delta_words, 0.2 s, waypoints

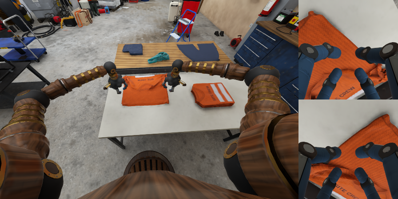R 196 711 642, -1 98 19, -100 1 -9, 45, tips 0 -32 179, 32 0 178, 0 33 179, -33 0 179. L -274 711 619, -2 98 19, -100 0 -9, 45, tips 0 32 179, 32 0 179, 0 -32 179, -32 0 179. Base. Head -5 55. Camera 845, 0 82 57, 100 0 0

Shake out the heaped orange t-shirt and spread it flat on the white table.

R left 7 down 3 near 38 tipnear 5 open 1i500500500m500500500r499500500 L right 6 down 3 near 34 tipnear 5 open 1t500500500i500500500m500499500r500500500 B500500500 E499500
